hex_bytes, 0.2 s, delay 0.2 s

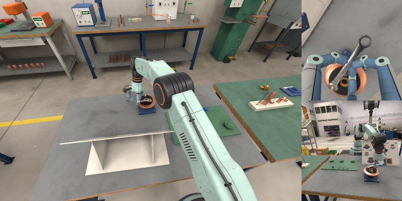R -97 590 543, -12 97 -23, -31 18 93, 7, tips 0 -17 132, 5 6 130, -7 6 129. Base. Camera 1551, 0 73 69, 100 0 0

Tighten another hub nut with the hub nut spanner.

7F88897E47C683B933FFF800800800800800800800800800800800800
